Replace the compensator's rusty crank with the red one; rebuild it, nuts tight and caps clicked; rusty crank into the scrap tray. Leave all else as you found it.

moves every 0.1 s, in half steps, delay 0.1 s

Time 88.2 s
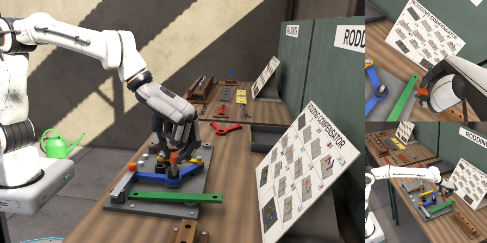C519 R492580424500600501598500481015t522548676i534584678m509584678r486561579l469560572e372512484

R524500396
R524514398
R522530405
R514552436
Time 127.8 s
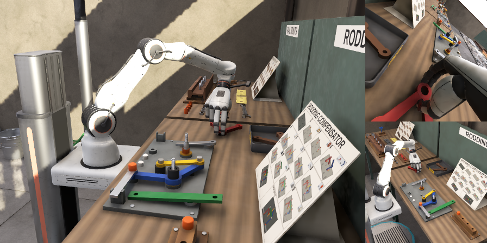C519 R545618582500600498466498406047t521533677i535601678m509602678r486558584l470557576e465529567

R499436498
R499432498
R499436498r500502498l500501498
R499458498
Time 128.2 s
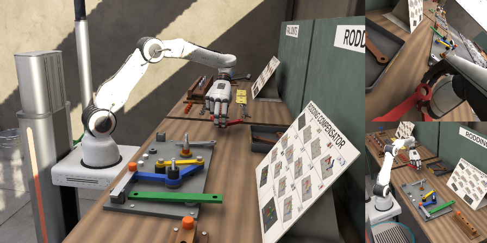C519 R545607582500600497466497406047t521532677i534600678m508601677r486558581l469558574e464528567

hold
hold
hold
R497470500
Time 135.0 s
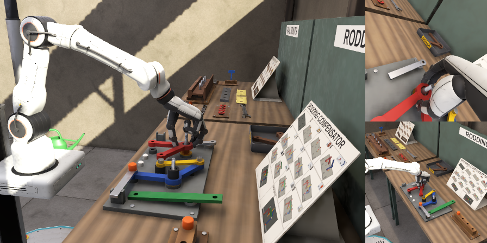C519 R500606510501600500595500533047t521532677i534600678m508600677r485561580l469559572e375511518

hold
hold
R498494501
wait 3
R498494501
R498498501500498503500t504546484
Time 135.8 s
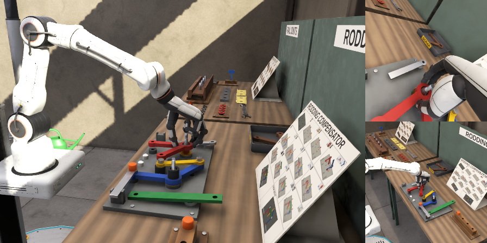C519 R500606510500600500595500533047t521532677i534600678m508600677r485561580l469559572e375511518

R498502501
R497502500
hold
hold
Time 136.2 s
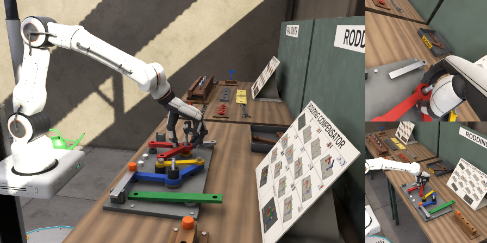C519 R501607510501600500594499533047t521532677i534600678m508600677r485561580l469559572e376511518

R496500498
hold
R497500497
R499500498
R500500500
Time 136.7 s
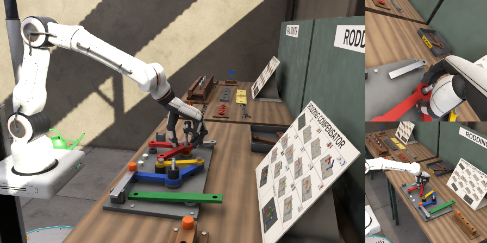C519 R501607510500600500594500533047t521532677i534600678m508601677r485561580l469559572e376511518

R498500501
R497500503
hold
R494500502
hold
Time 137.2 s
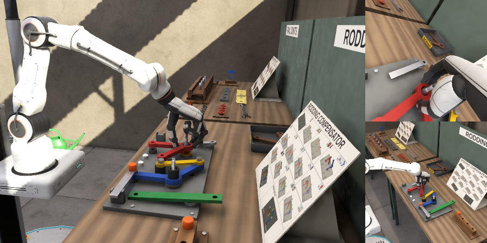C519 R501607511500600500594500533047t521532677i534600678m508601677r485561580l469559572e376511518

R494500500
R496500495
R498500494
hold
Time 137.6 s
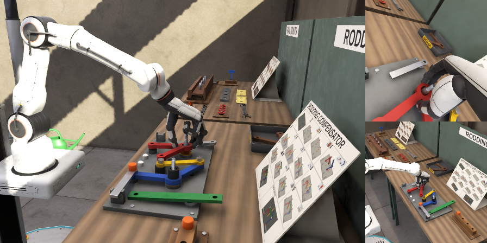C519 R500607511501600500594500534047t521532677i534600678m508600677r485561580l469559572e376511518

R500490497
hold
hold
hold
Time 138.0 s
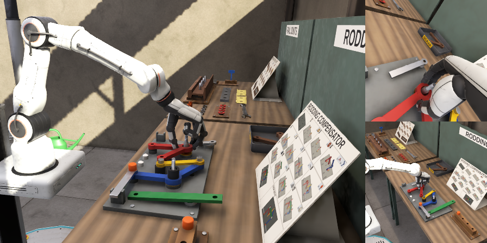C519 R500608510500600500594500534047t521532677i534600678m508600677r485561580l469559572e376511517

R497504500
R497516500
R497514500
hold
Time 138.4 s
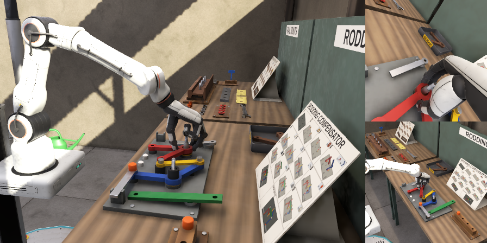C519 R500611510500600500594500533047t521533677i534600678m508601677r485561580l469559572e377511517

hold
R497500500500500497500t503535490i497483496m500484495
Rt501512498i499494499m500494499
R497498500t500499500i500501500m500501500
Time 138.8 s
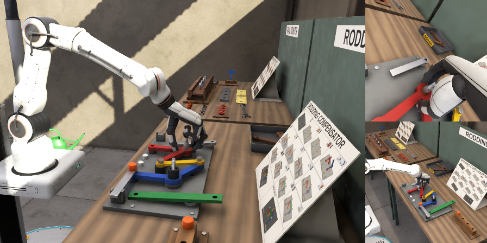C519 R500611510501600500594499533047t521532677i534600678m508601677r485561580l469559572e377511517

R498498501498500501500t500499500i500501500
Rt500499500i500502500m500502500
R497496500t500498500i500502500m500502500
R497480500t500497500i500503500m500504500
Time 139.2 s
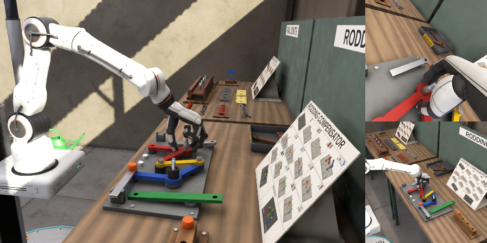C519 R500611510501600500594500533051t521530677i534603678m508603678r485561580l469559572e377511517

R497458500t500497500
R498430501m500501500
R498414501i500499500m500498500r500500504l501498505
R497424500t501501500m501497500r501498505l500498504
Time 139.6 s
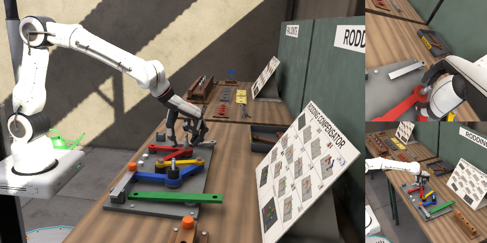C519 R500600510501600500594499533058t521527677i534605678m508606678r485561580l469559572e373510518

R497448500i499499500m501498500r501497510l500497508
R499474498t500502500r500499506l500499505
Rr499500505l501500504
Rr499500503l501500502
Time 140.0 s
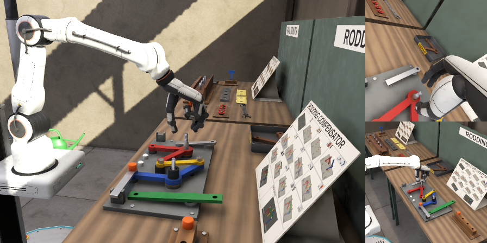C519 R500590510501600500594499533055t521528677i534604678m509604678r486558589l469556580e372510519

Rr500500503l501500502
R499496498500498500500t500504500i500497500m500498500r500499503l501499503
R497492490500490500500t500506500i500495500m500495500l501499503
R495488478500478500500t500506500i500495500
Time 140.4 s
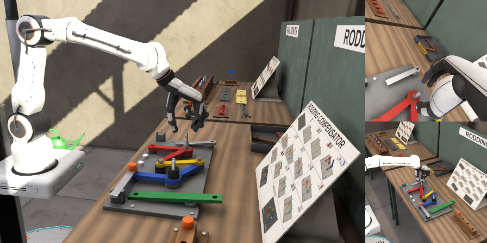C519 R500590510501600500594500534053t521529677i533604678m509603678r486558592l469556583e372510519

R493490464502464499500t500506500i500495500m500495500
R492494454502452499500t500505500i500495500m500495500
R492496447500446500500t500505499i500497500m500498500
R492498447500446500500t501514496i499493498m500494498r500500497l500501497
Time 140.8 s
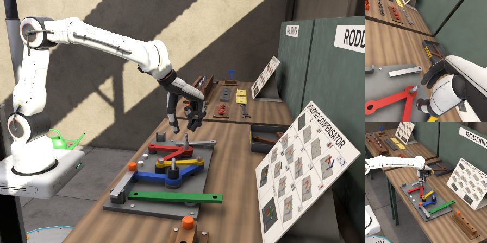C519 R499588503502600499582499557039t521537677i533597678m509597678r486557594l470555585e378512514

R489500447501446502500t500500499i500499500m500499500r500500501l500501500
R489500447500444503500t500496501r500500501l500500501
R492500447500446503500
R492502447500446503500
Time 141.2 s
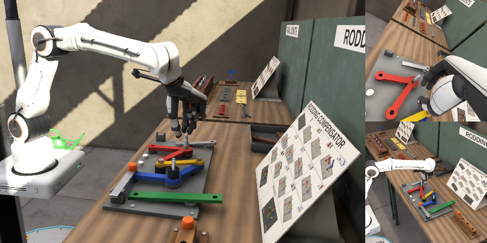C519 R497588490502600499547500588034t521539676i533594678m509594678r486557594l469556585e394521502

R489514447500446503500
R490528451500448503500
R493554464500462503500
R496570480500478503500
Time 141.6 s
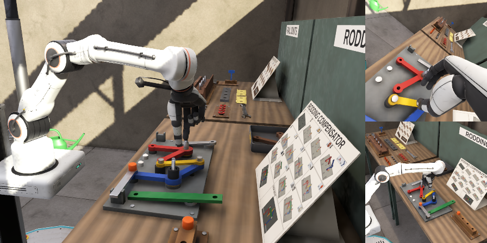C519 R496591480503600500513500599035t521538677i533594678m509595678r486557594l469555585e404530495

R496558493
R497532500498498501500
R498512501
hold
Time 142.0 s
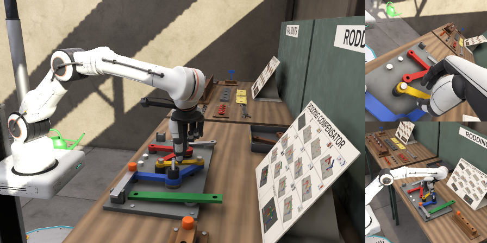C519 R496603478502600500503500600035t521538677i533594678m509595678r486557594l469555585e408535493

hold
R497498500
R497502500t500504500i500497500m500498500
R497516500t500506500i500495500m500496500
R500530500i500495500m500495500
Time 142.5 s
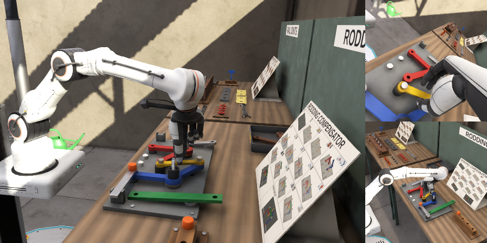C519 R496604478502600500504500600034t521539677i533594678m509594678r486557594l469555585e408535493

R500526500500502500500t500505500i500494500m500495500
R498512501t500504500i500495500m500495500
R497502500t500504500i500494500m500501500
Rt500500499i500494500
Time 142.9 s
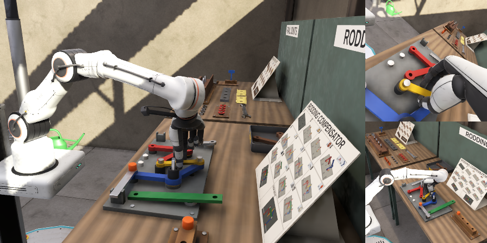C519 R496609478502600500504500600021t522545677i533587678m509589678r486557594l469555585e408535493

Rt500501500i500499500m500498500
R497500500t501512497i499494498m500492498r500500498l501500498
Rt502525493i498490496m499487496r500500496l501501496
Rt504532488i497485494m499485493r500500496
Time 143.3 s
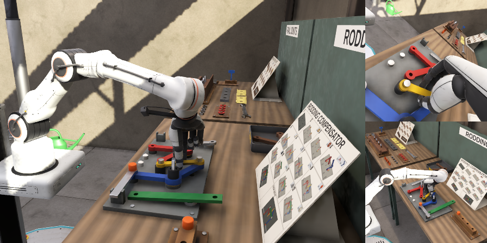C519 R496609477502600499504500600019t521546677i534584678m509589678r486557594l470555585e408535493

Rr500500496l501501496
Ri498484494m499484493r500500496l501501497
R500490500500500506500t504530489i498484494r500501496l501501497
R503482500499500514500r500501496l500501497
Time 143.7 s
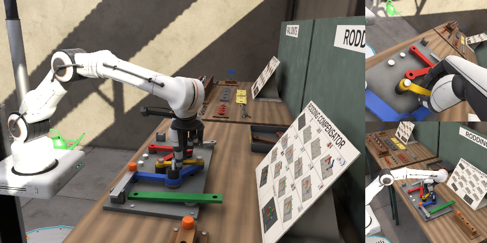C519 R496609477501600500504500600016t521548676i534584678m508588678r486557588l470557579e409536492

R504476502499500517500
R504476502497502515500r500501496l500501497
R502482509499512508500
R499490514500522503500r500501496l500501497
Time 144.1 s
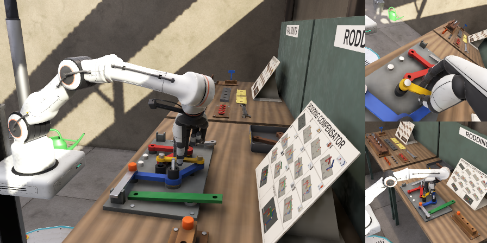C519 R496606477491600498504502600016t521548676i534584678m508588678r486558584l469558576e414542491

R497492515500526500500
R497494515500528497500r499502498l500501498
R499496514499528496500
R499496514499526496500
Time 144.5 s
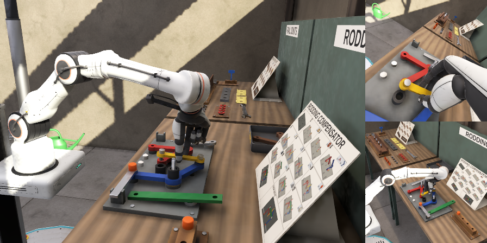C519 R496605481489599500522502597016t521548676i534584678m508588678r486559580l469559573e409536493

R498494510499516496500
hold
hold
hold
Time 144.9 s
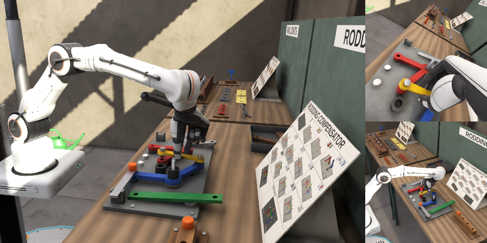C519 R496605483491600501534502594016t521548676i534584678m508588678r486560580l469560572e405531496

R497500500500500494500
R496504501499502490500
R494504502499502490500
R496504501499500490500
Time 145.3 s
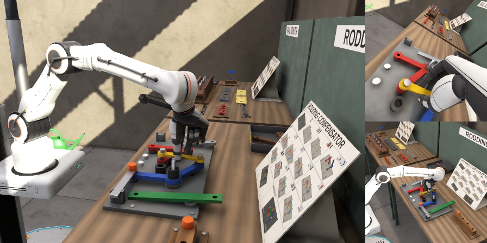C519 R496606483494600501534501594016t521548676i534584678m508588678r486560580l469560572e403529496

R497506500499500493500
R496506501499500496500
R496506501499500496500
R497506500
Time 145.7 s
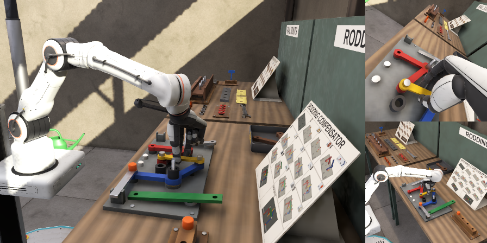C519 R496608483500600500534500594016t521548676i534584678m508588678r486560580l469560572e400527497

R497502500500500497500
hold
hold
hold
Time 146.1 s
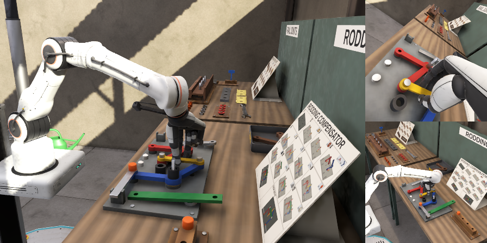C519 R496609483502600500534499594016t521548676i534584678m508588678r486560580l469560572e400526497

Rt502516495i498492497m500492497
Rt499500500i500499500m500499500
Rt500499500i500501500m500501500
R499494498t500499500i500501500m500502500
R499486498t500499500i500502500
R498476501t500498500i500502500m500502500
R498460501t500493499i500510499m500507499r500499502l501497503
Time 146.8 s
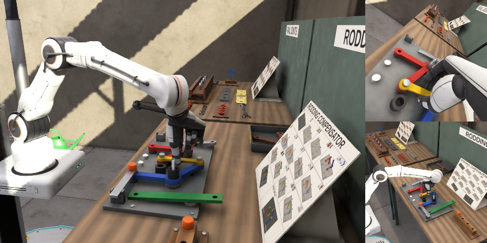C519 R496608483502600500534499594022t521546677i534586678m509591678r486560580l469560572e399526497

R500446503t500493500i500508500m500506500r500497509l500498504
R502432512m500502500l501497508
R505430527500498500500r500499505l501499505
R514444554499494498500r500500503
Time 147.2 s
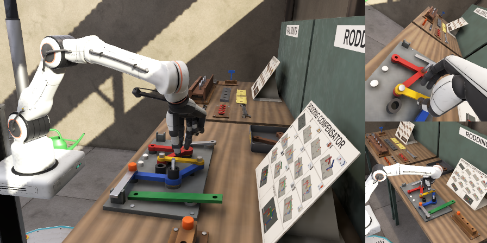C519 R496597484502600500534499594035t521539676i534595678m509596678r486557587l469557577e398525498

R522466576499492496500r500500503l500500502
R528484589498492494500i499500500l500500502
R527494590498492494500r500500503l500500502
R527498593498492494500r500500503l501500502
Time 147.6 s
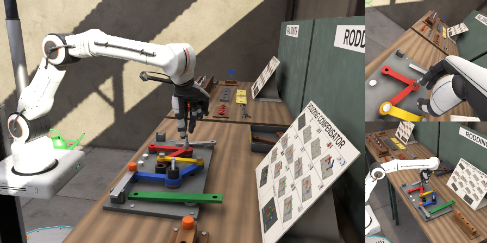C519 R501588498504600499529500596035t521538677i534595678m509595678r486557591l469556581e398523504

R528500592499492493500l501500502
R527502590499492493500
R525508589500492494500l501499501
R522528578500492494500
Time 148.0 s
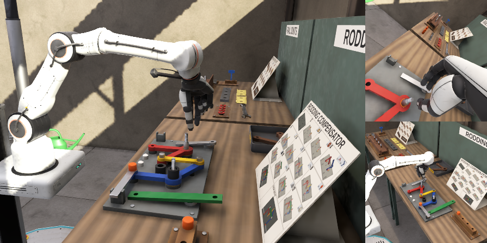C519 R508589521508600497522501597035t521538677i533595678m509595678r486557594l470556584e401523513

R520550564500494494500
R512568539500496494500
R506576519
R500564506
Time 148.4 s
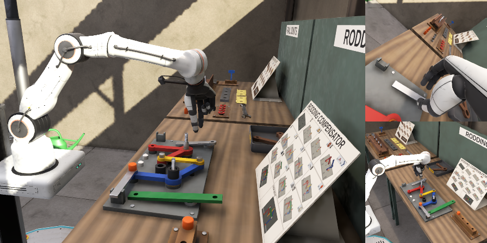C519 R512600533511599497518501598035t521538677i533595678m509595678r486557594l470555584e403524516

R497540500
R497516497
R497504497
hold
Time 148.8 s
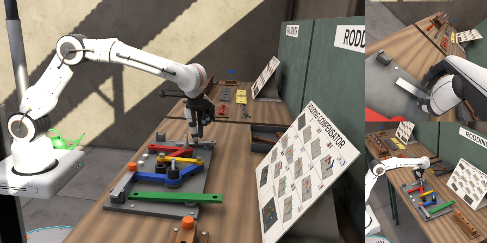C519 R513608534512599498518500598035t521538677i533595678m509595678r486557594l470555584e404525516

hold
R496514498t500503500i500496500m500497500
R496530498t500505500i500494500m500495500
R497528500t500505500i500494500m500495500
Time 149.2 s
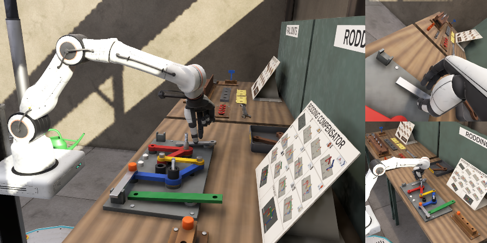C519 R512610534512599497519500598034t521539677i533594678m509594678r486557594l470555584e404525516

R497514500t500505500i500494500m500495500
R497504500t500504500i500494500m500495500
Rt500504500i500498500m500495500
Rt500501499i500497499m500499499
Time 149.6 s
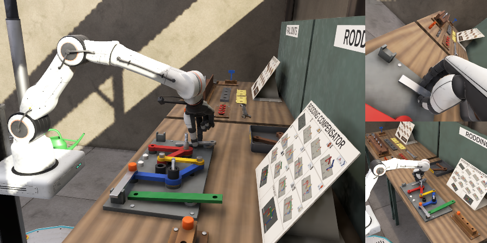C519 R512614534512599498519500598022t521544677i534587679m509587678r486557594l470555584e405525516

Rt501512496i499493497m500495497r500500498l500500499
Rt503524492i498487496m500490495r500500496l500500496
Rt504532489i497484495m499486494r500500496l501501496
Rm499486494r500500496l501501496
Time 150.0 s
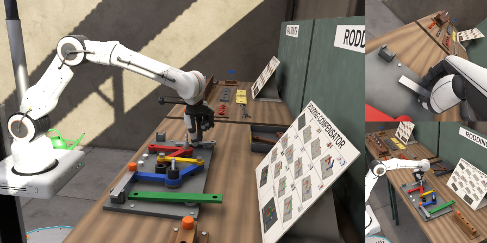C519 R512614534512599498519500598019t521546676i534585678m509586677r486557591l470555582e405525516

R499494498i498484494r500500496l501501496
R499472498i498484494r500500496
R497446500r500501496l500501497
R487434500503510500500r500501496l500501497
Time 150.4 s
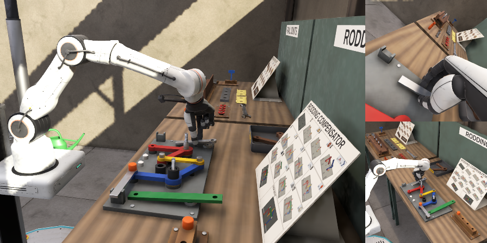C519 R512609534512599498518500598018t521546676i534585678m509586677r486557586l470557577e404524516

R479440500504522502500
R472464498504530502500r500501496l500501497
R469484500504534502500
R466496500504536502500
